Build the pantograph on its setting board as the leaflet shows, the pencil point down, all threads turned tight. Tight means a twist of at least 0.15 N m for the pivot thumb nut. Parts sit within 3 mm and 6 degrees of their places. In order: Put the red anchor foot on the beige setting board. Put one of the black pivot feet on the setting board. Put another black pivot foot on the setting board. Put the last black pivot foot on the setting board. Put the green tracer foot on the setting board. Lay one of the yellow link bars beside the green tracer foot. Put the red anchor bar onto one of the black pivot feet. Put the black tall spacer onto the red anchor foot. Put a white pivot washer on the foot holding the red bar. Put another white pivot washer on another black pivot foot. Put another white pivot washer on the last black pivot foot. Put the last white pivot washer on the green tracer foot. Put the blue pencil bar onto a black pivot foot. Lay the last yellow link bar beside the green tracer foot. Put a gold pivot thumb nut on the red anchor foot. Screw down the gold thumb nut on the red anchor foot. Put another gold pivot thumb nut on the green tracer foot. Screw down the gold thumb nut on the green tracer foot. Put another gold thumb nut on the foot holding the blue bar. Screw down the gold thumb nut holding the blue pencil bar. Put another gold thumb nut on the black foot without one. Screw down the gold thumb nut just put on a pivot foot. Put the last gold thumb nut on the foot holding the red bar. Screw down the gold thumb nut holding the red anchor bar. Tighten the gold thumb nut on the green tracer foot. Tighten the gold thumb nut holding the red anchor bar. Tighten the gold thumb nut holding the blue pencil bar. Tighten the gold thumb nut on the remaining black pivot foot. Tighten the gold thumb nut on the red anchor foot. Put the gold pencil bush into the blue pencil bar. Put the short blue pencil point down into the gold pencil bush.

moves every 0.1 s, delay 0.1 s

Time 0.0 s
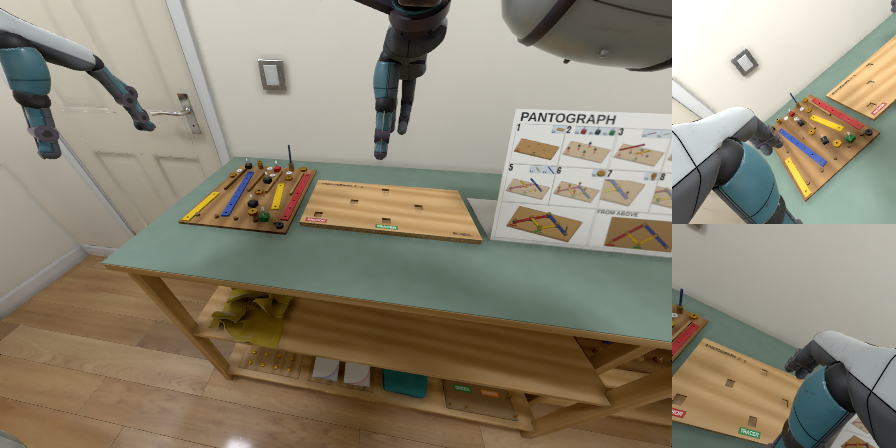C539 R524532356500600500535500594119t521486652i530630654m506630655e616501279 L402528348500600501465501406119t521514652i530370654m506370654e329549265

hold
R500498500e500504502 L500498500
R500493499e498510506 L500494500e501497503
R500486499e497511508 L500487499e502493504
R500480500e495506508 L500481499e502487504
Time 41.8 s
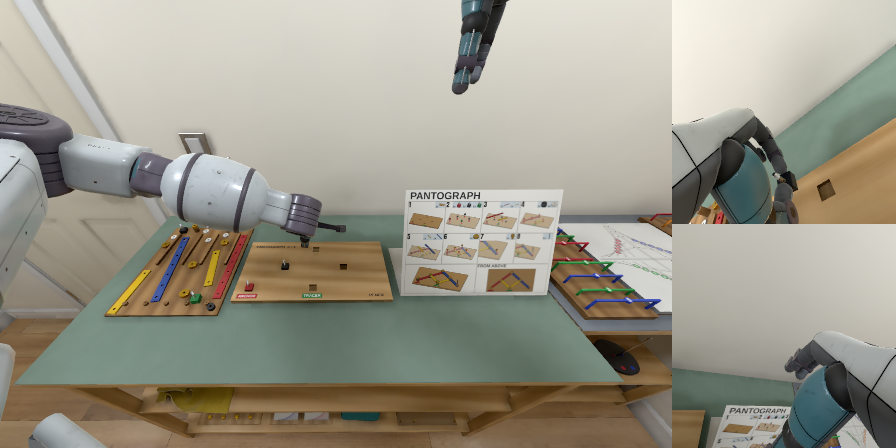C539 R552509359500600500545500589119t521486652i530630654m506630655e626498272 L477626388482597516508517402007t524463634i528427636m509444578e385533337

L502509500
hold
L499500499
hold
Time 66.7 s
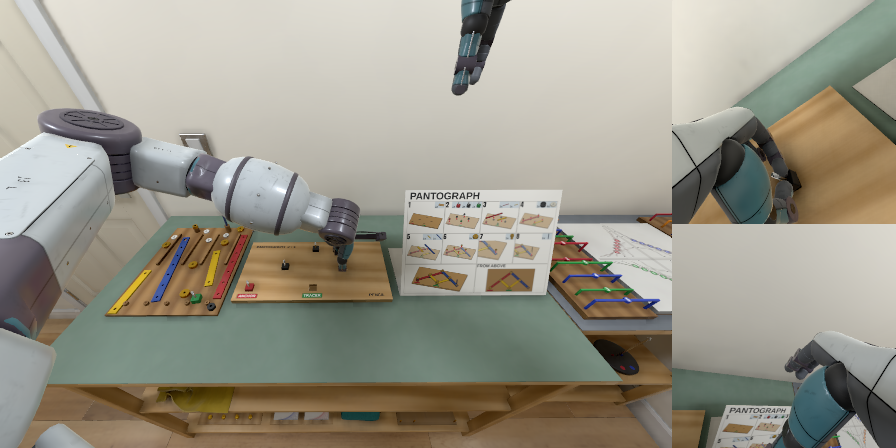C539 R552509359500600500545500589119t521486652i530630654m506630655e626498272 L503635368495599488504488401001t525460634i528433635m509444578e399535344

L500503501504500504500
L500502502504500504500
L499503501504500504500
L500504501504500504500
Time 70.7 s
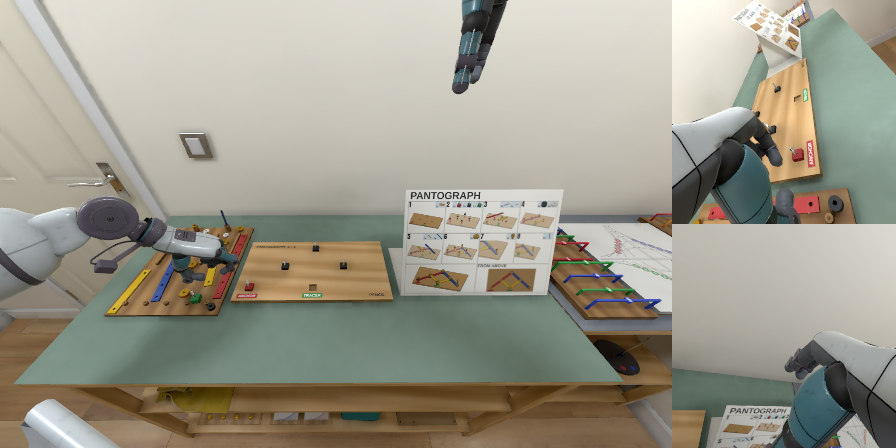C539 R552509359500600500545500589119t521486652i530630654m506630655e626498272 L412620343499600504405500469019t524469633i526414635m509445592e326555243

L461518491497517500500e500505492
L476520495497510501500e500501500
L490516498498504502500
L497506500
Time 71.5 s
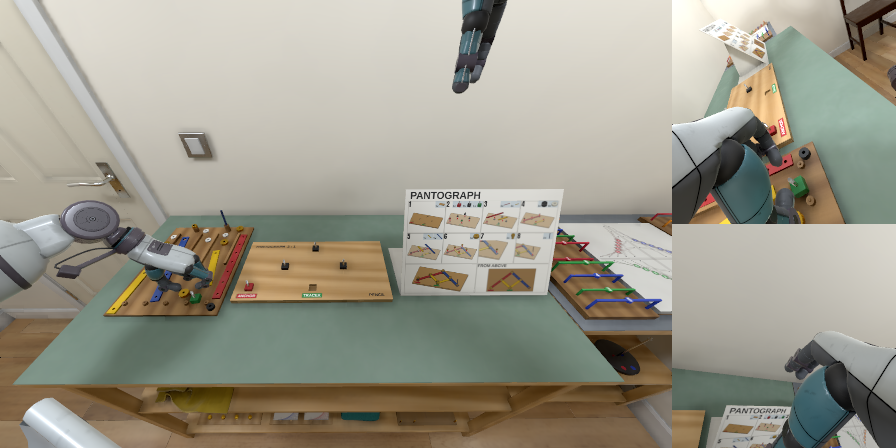C539 R552509359500600500545500589119t521486652i530630654m506630655e626497272 L401627340499600502401499485019t524469633i526414635m509445592e326557241

L502522497501497498500
L502525497
L501519499
L500511500
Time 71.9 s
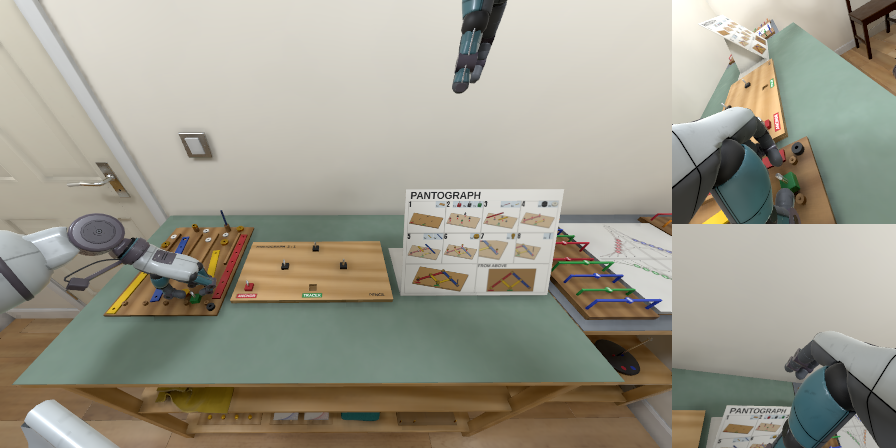C539 R552509359500600500545500589119t521486652i530630654m506630655e626497272 L402636339501600502402501483019t524469633i526414635m509445592e326557241

hold
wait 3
Lt500499500i500501500
Lt500495500i500505500
hold
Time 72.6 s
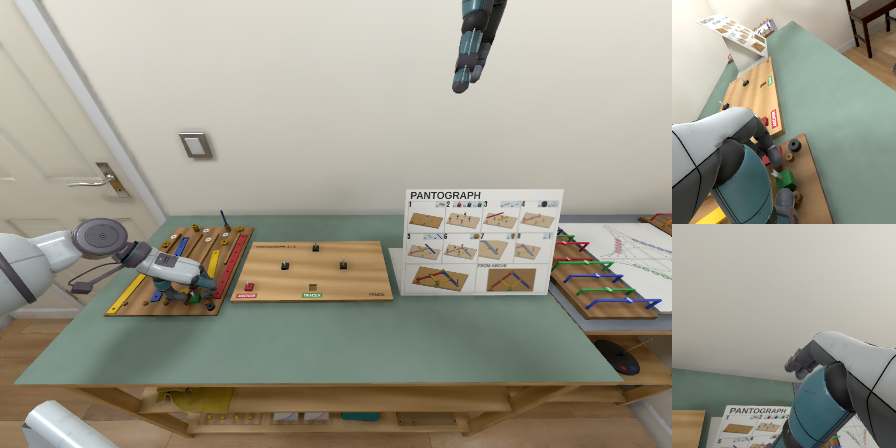C539 R552509359500600500545500589119t521486652i530630654m506630655e626497272 L401637339500600502402501483019t524469633i526415635m509445592e326557241

Li501505500
Lt500498500i501505500
Li501505500
Lt500498500i500505500
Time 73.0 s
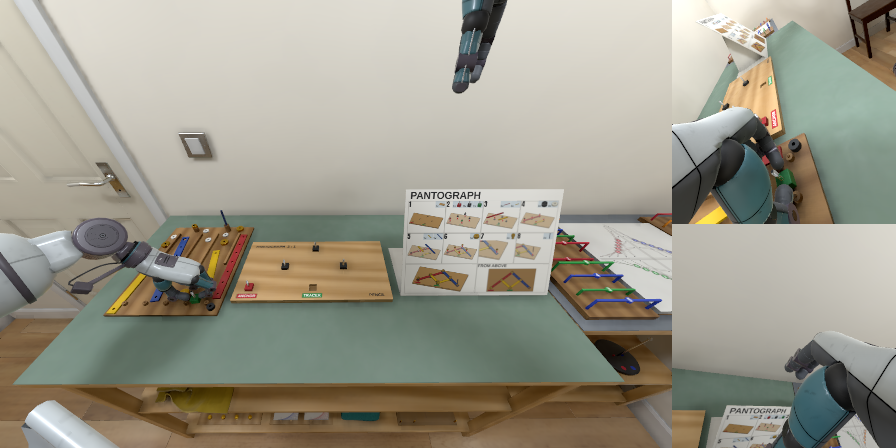C539 R552509359500600500545500589119t521486652i530630654m506630655e626497272 L401637339500600502402501483011t524464633i526421635m509445592e326557241

Lt500497500i500505501
Lt500497500i500504501
Lt500497500i500501500
Lt500498498i500503498
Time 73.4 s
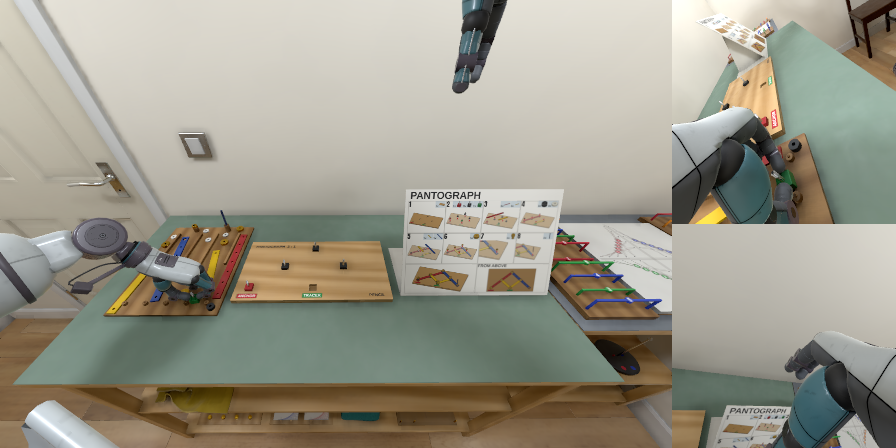C539 R552509359500600500545500589119t521486652i530630654m506630655e626497272 L401637339501600502402501483007t524462634i527426636m509445592e326557241

Lt501493496i502508495m500500497
Lt501488494i502513493m500501496
Lt502486494i503513493
Lt502485494i503514493m500500496
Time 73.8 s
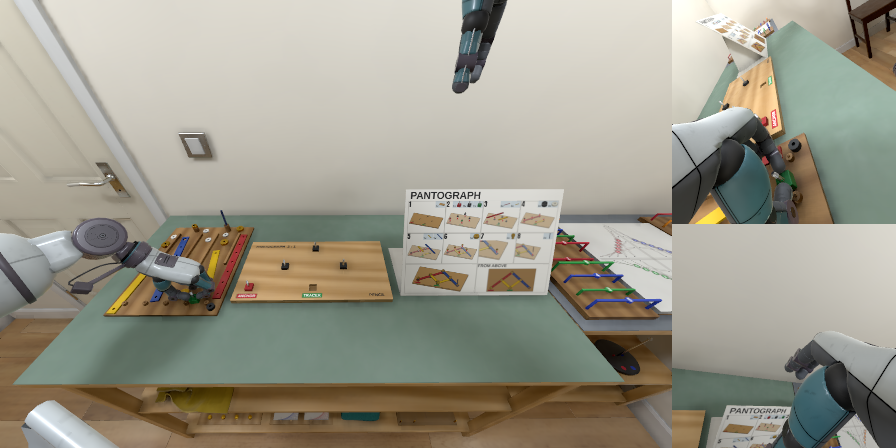C539 R552509359500600500545500589119t521486652i530630654m506630655e626497272 L401637339500600502402501483006t524463633i527426635m509446589e326557241

Lm500500496
Lm500500496
Lm500500496
hold
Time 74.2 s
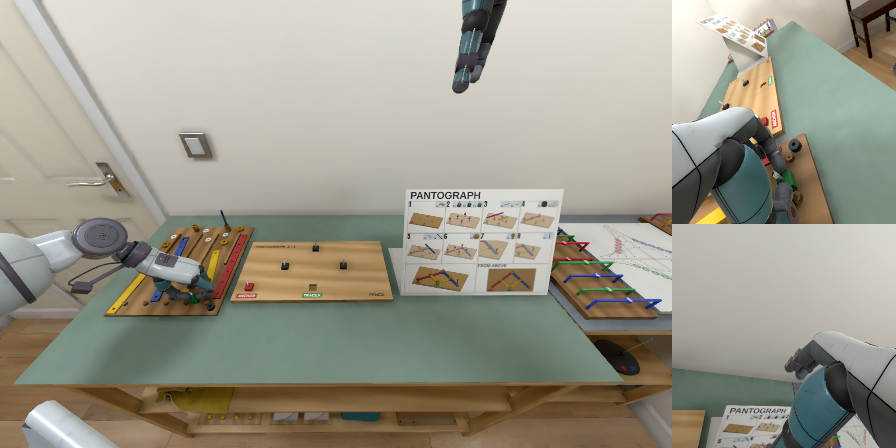C539 R552509359500600500545500589119t521486652i530630654m506630655e626497272 L401637339500600502402501482006t524462634i528426636m509446585e326557241

Lm500500496
hold
Lm500499497
L500501500
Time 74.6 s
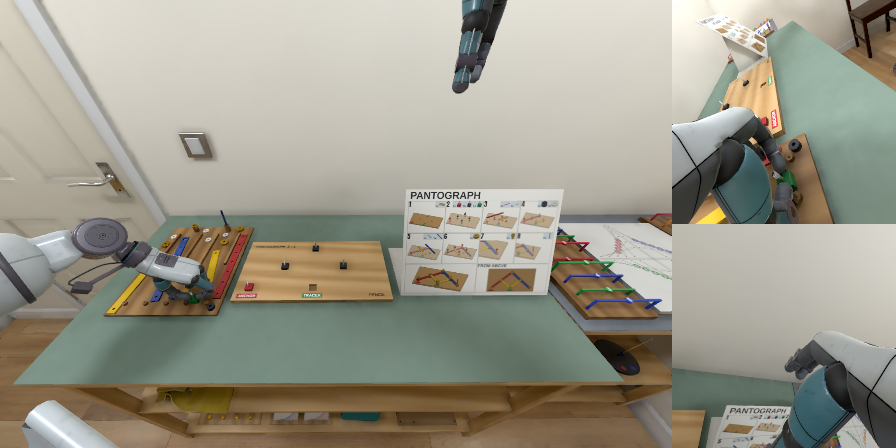C539 R552509359500600500545500589119t521486652i530630654m506630655e626497272 L401637339500600502402501483006t524462634i528426636m509446580e326557241

hold
hold
L502488500e500504496
L507474501e500503497
L524465503499500501500e501497513
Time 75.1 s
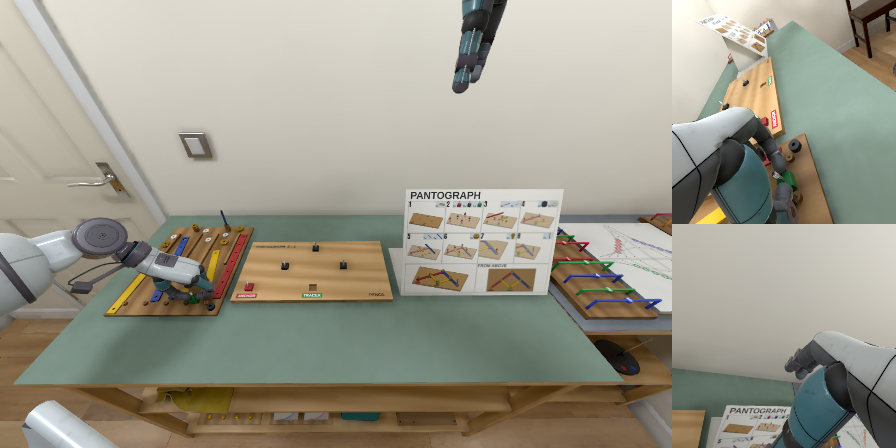C539 R552509359500600500545500589119t521486652i530630654m506630655e626497272 L402634339500600502402501483007t524462634i528426636m509445579e326558240

L542467505497501503500e501486533
L558477507496502504500e504480552
L566487509496503504500e509479564
L571495509496503503500
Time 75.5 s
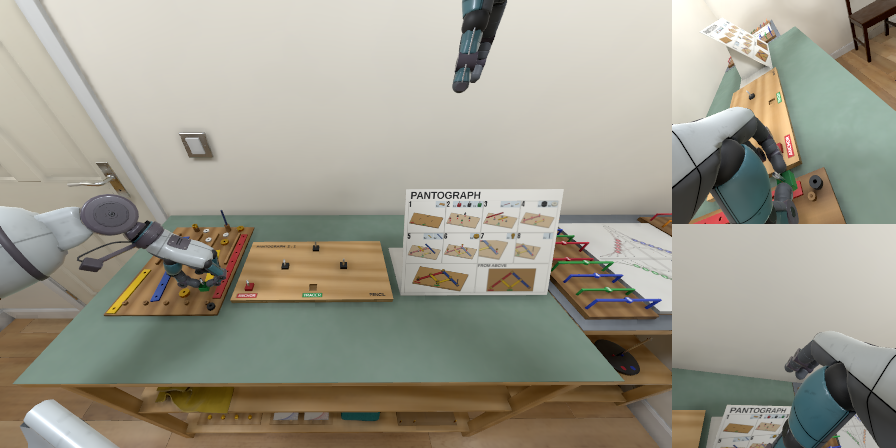C539 R552509359500600500545500589119t521486652i530630654m506630655e626497272 L419623341497600499401496484007t524462634i528427636m509445579e328551258

L572499509496503503500
L572500509496502503500
L572500509496502504500
L572501509496503503500e545473580
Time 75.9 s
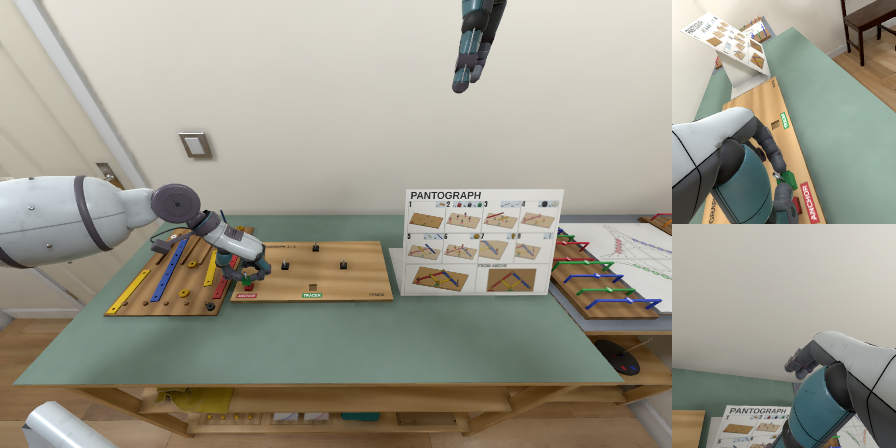C539 R552509359500600500545500589119t521486652i530630654m506630655e626497272 L447622345491599493401490488007t524462634i528427636m509445579e339540290

L571503509496503503500e552474576
L566509509497502503500e556477569
L560515508498502503500
L541520505
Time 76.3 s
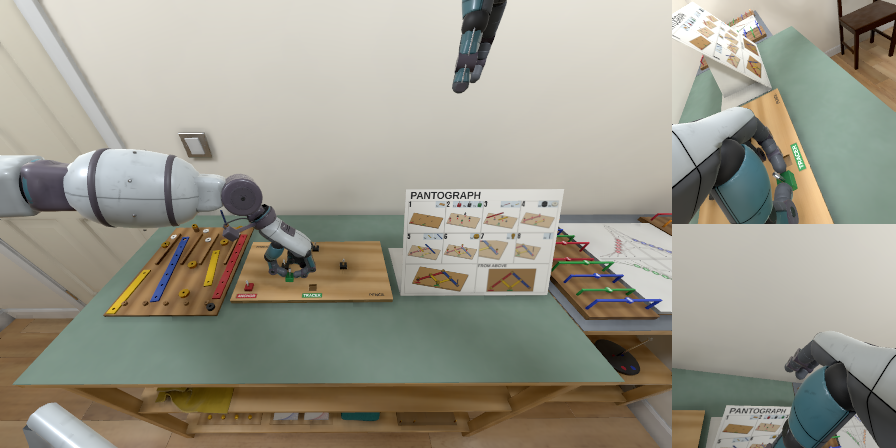C539 R552509359500600500545500589119t521486652i530630654m506630655e626497272 L475624348485598488402484493007t524462634i528427636m509445579e360531318

L521521503499501500500
L505516501
hold
hold
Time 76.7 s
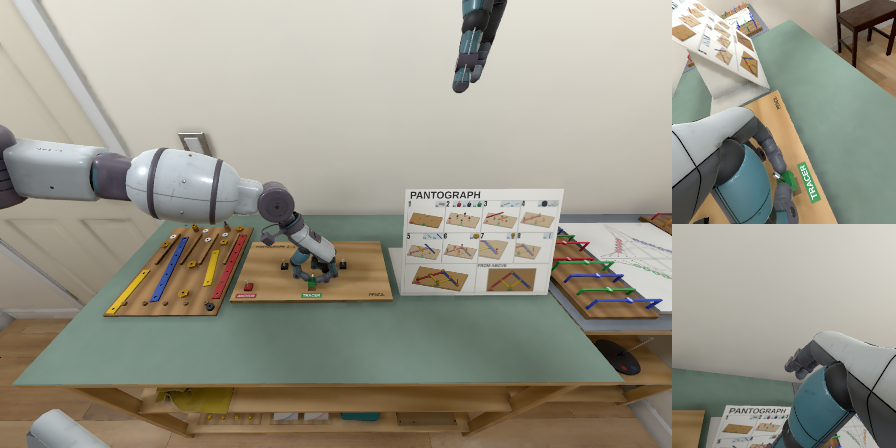C539 R552509359500600500545500589119t521486652i530630654m506630655e626497272 L483631349484598486402483494007t524462634i528427636m509445579e367532324

Lt503485492i501513493m500499499
hold
L500503500499499501500
L500509500498499502500
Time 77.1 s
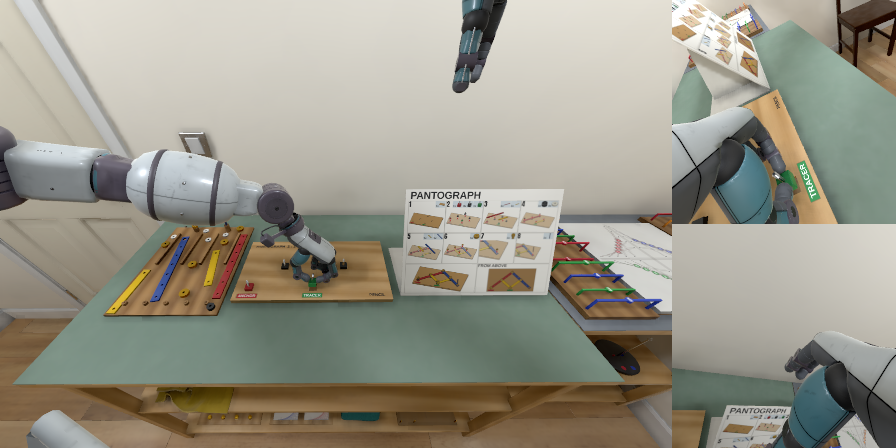C539 R552509359500600500545500589119t521486652i530630654m506630655e626497272 L483631349484598487402483494007t525463634i527426635m509444579e367532324

L501512501497499502500
L502510502
L502505503500500500500
L502502503
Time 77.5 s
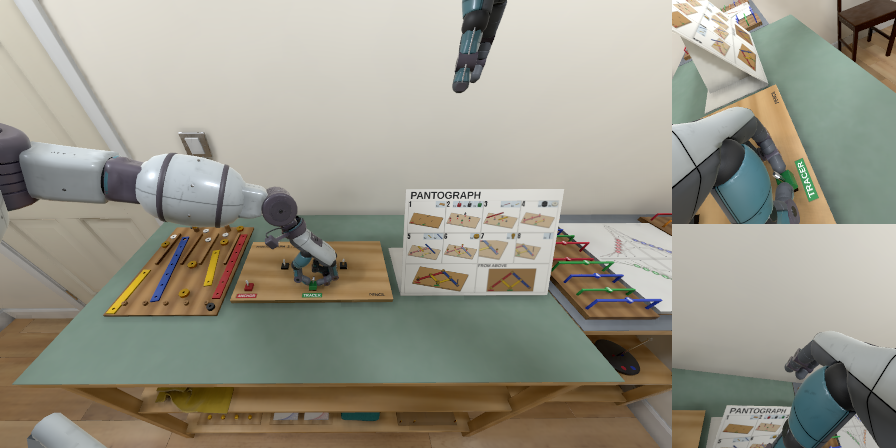C539 R552509359500600500545500589119t521486652i530630654m506630655e626497272 L483634349482597483402481493007t525463634i527426635m509444578e369533326

L502501501502500498500
L501500500503500497500
L500501499503500497500e494500495
L500501499503500497500
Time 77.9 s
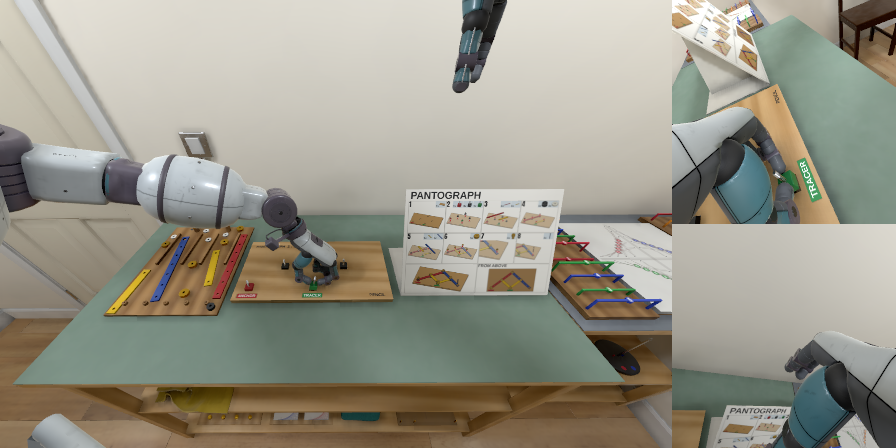C539 R552509359500600500545500589119t521486652i530630654m506630655e626497272 L484635350485598486402484493008t526463634i527427636m509444578e368534325

L500501499504500496500
L500502499504500496500
L500502499504500496500
L500502499503500496500
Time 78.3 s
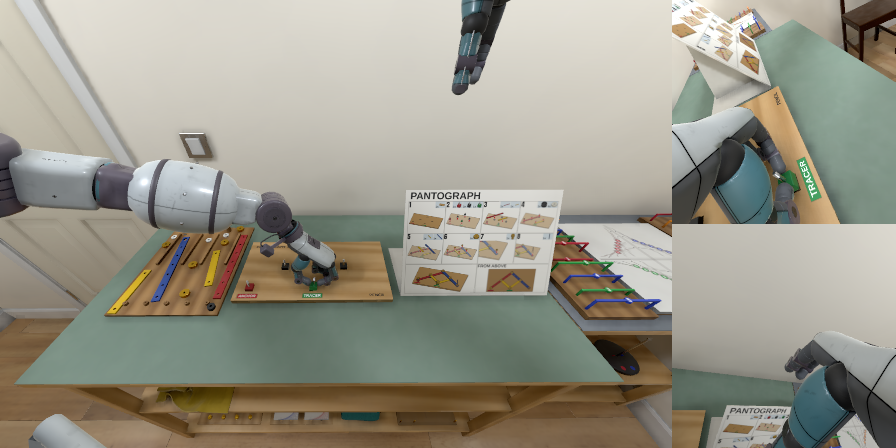C539 R552509359500600500545500589119t521486652i530630654m506630655e627498272 L484636350489599491401489493008t525463634i527427635m509444578e365535323

L499502499504500496500
L499501499504500496500
L499501498504500496500
L499501498504500496500
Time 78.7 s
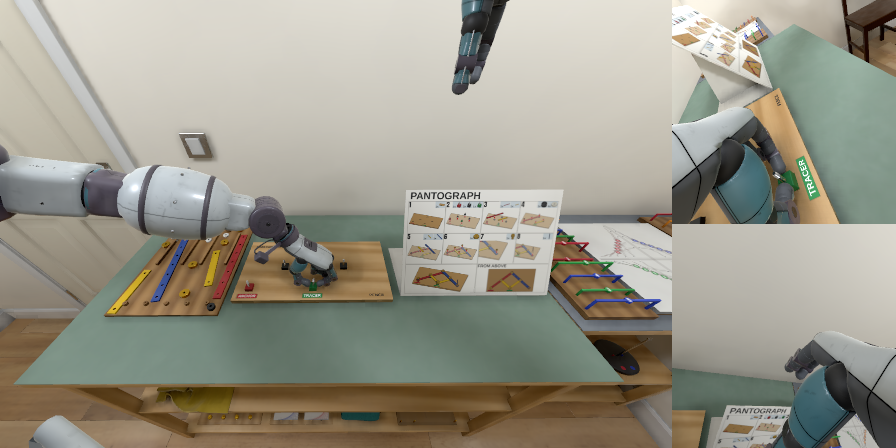C539 R552509359500600500545500589119t521486652i530630654m506630655e626498272 L483636350495600496400494493008t525463634i527427635m509444578e361537319

L499502499503500497500
L500501499
hold
hold
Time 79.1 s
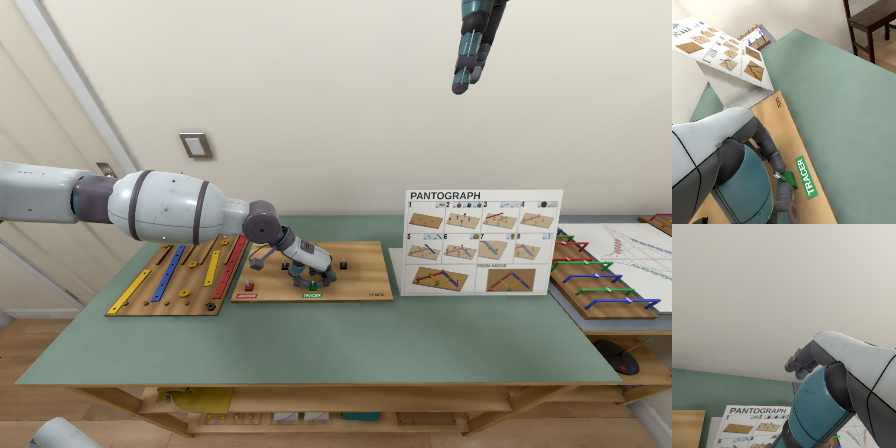C539 R552509359500600500545500589119t521486652i530630654m506630655e626498272 L483636349498600500400498493008t525463634i527427635m509444578e360538318

L500501500500499500500t501488495i502510496
Lt500496499i500503499
Lt500501500i500499500
hold
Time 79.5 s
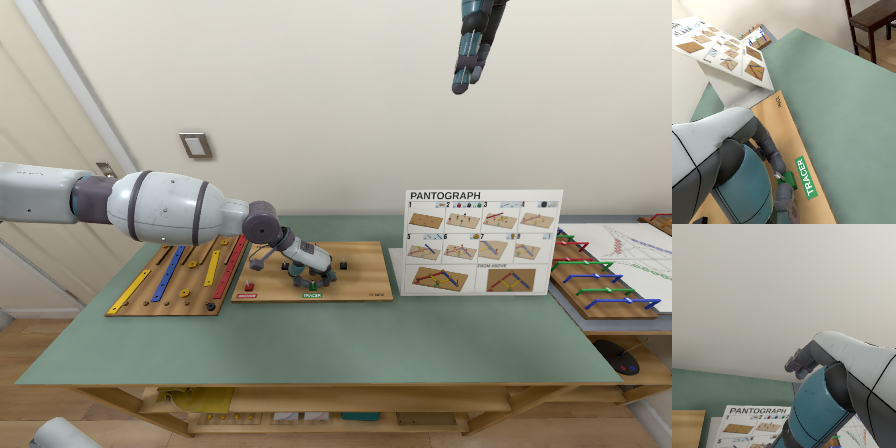C539 R552509359500600500545500589119t521486652i530630654m506630655e626498272 L483637349498600500400498492008t525463634i527427636m509444578e360538318

Lt500502500i500498500
L500498500
L497487500t500503500i499495500m500501503
L491475500t500505500i499492500m500502508e489493488
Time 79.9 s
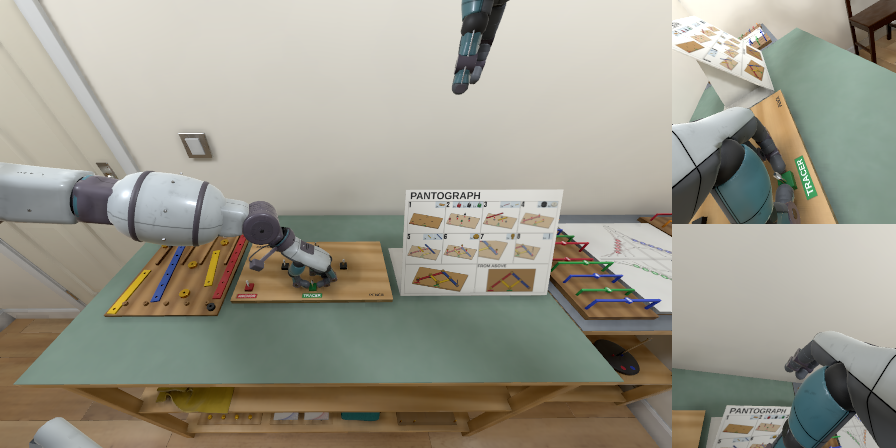C539 R552509359500600500545500589119t521486652i530630654m506630655e626498272 L483636349498600500400498492010t525465634i527425636m509444579e359537317

L472471501500501499500t499503500i499492500m500502509e474496471
L451476502t499501500m500501509e462503455
L435485502500501499500t499498500m500500507e455513441
L428493502500500499500e457516437
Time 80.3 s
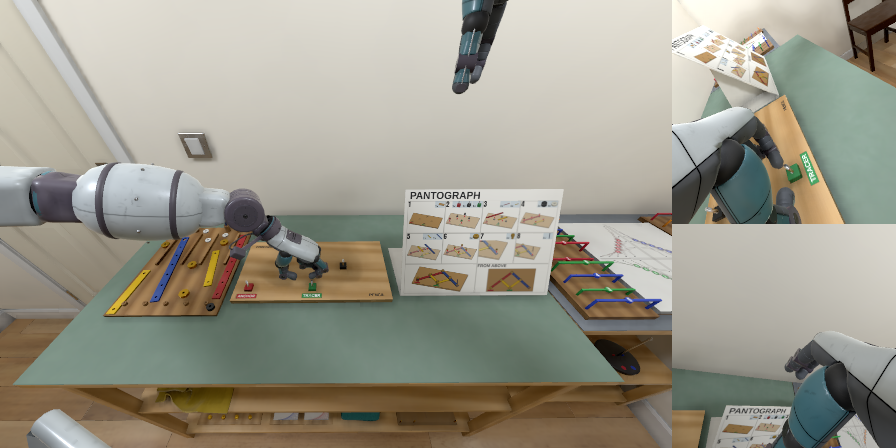C539 R552509359500600500545500589119t521486652i530630654m506630655e626498272 L470626350499600500400499493017t524468634i526417636m509446589e345538301

L426498502500500499500
L426500503500501499500
L425500503500501499500m500500501
L424500503e480516444
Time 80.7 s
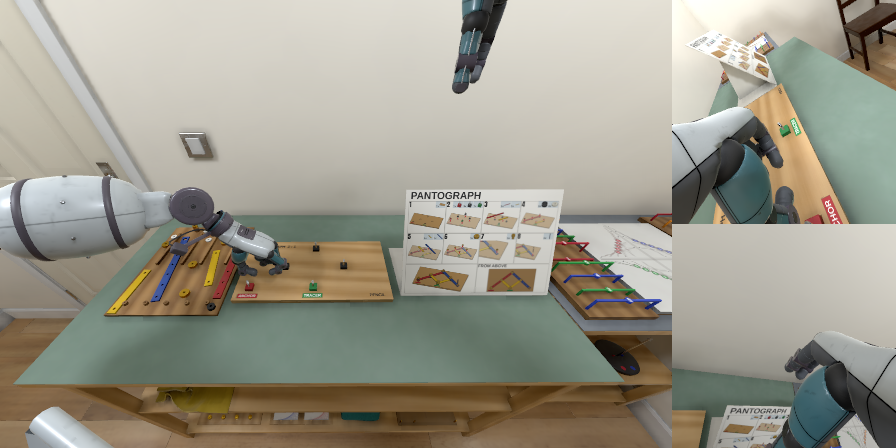C539 R552509359500600500545500589119t521486652i530630654m506630655e626498272 L441625350501600501400502493015t524467634i526417636m509446592e333544276

L424501503500500499500e485516450
L425501503e489517455
L424501503500501500500e492512462
L424501503500501500500e495511469
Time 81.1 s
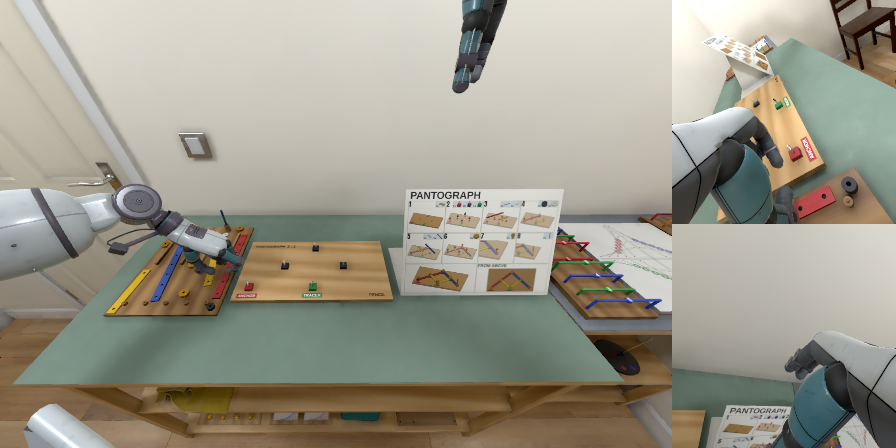C539 R552509359500600500545500589119t521486652i530630654m506630655e626497272 L411625351504600502400504494015t524467634i526416636m509446593e328551257

L424501503e496508473
L424501504500500500500e498509480
L424501504500500500500e499507486
L425503503500501499500e499503491
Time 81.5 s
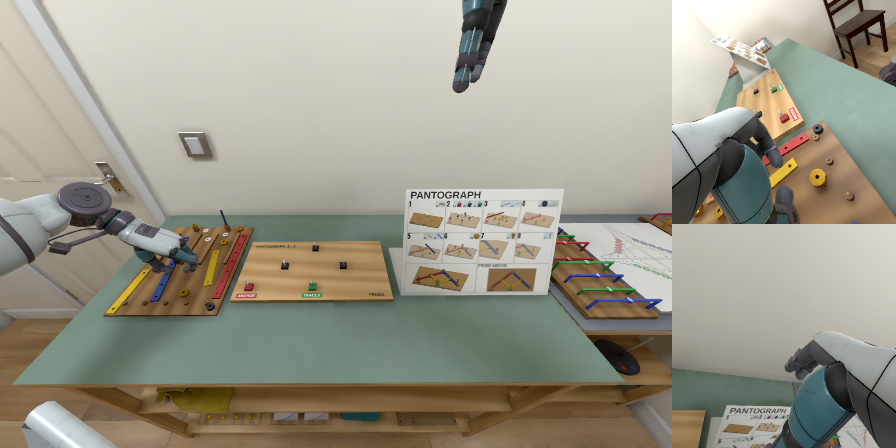C539 R552509359500600500545500589119t521486652i530630654m506630655e626497272 L381624352505600503400505495015t524467634i526416636m509446593e326554247

L428507503e500502497
L434513503
L453517504500500501500
L472524501
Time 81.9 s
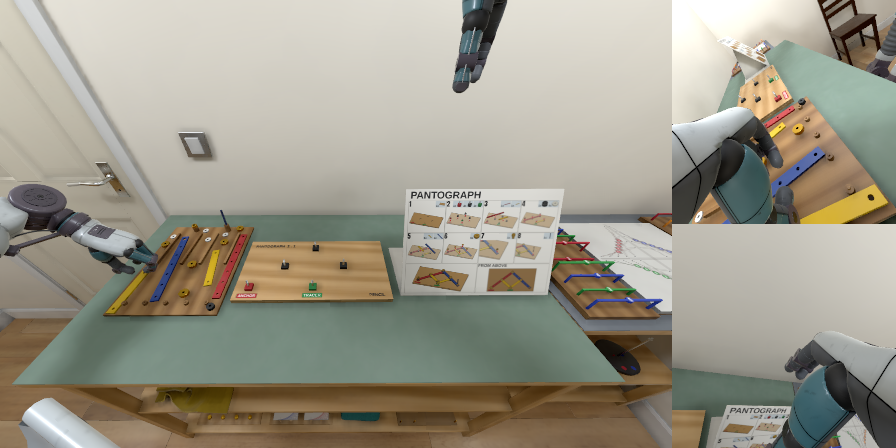C539 R552509359500600500545500589119t521486652i530630654m506630655e626497272 L355628353507600503400507496015t524467634i526416636m509446593e326555247

L488517500
L496507500500500501500
hold
L500500500
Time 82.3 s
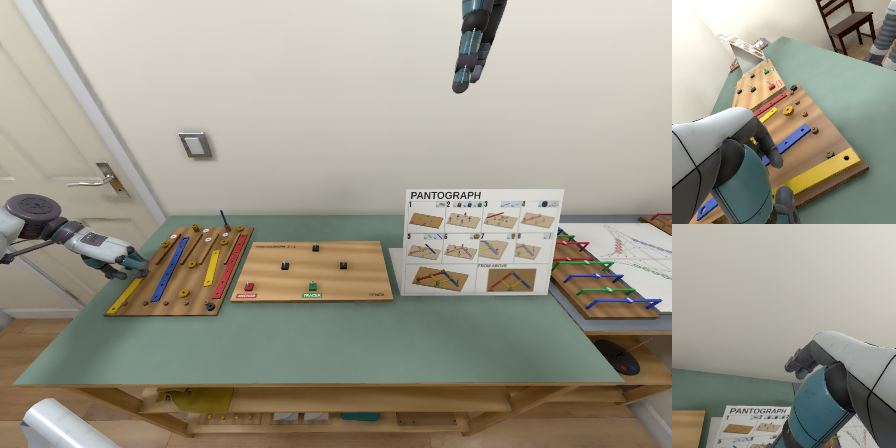C539 R552509359500600500545500589119t521486652i530630654m506630655e626497272 L350633352507600503400507496015t524467634i526416636m509446593e326555248

hold
L500504499t500499499i500501499
L500513497t500498499i500503499m500500499
L500518496500500501500t500499500i500502500m499500500
